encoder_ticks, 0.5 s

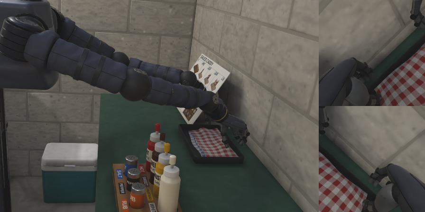R joints 72 8 -89 38 51 -32 39, 783 -78 66, 18 3 -98, 97 18 19, 40, tips 15 19 124, 24 75 126, 6 74 126, -10 40 66, -22 39 59. L joints 58 13 -53 47 29 -43 25, 775 135 65, 19 0 -98, -97 16 -19, 40, tips 15 -19 125, 21 -75 126, 4 -74 125, -12 -75 121, -28 -77 109. Torso joints 787. Base. Camera 303 -1230 605, 15 93 -33, 99 -13 9
2863,2144,1035,2482,2627,1682,2492,40,15,19,124,24,75,126,6,74,126,-10,40,66,-22,39,59,2708,2195,1441,2588,2376,1561,2329,40,15,-19,125,21,-75,126,4,-74,125,-12,-75,121,-28,-77,109,787,0,0,2048

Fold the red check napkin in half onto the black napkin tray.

2879,2185,1033,2572,2596,1639,2543,48,14,15,125,24,78,126,6,79,125,-10,40,66,-21,39,59,2712,2231,1418,2665,2383,1518,2366,48,15,-15,125,21,-79,126,4,-79,125,-12,-79,121,-28,-81,109,787,0,0,2048
